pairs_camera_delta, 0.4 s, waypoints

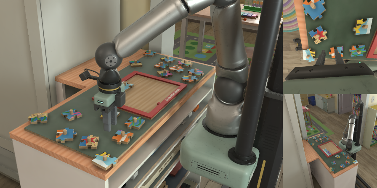R -96 92 1046, -3 88 47, 38 -43 82, 30. Base. Camera 643, 3 -89 -46

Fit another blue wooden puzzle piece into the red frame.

position x=-7 y=+48 z=-77 rotation rx=-0.2 ry=-2.1 rz=-1.1 | base forward=+0 left=+0 turn_left=+0.0
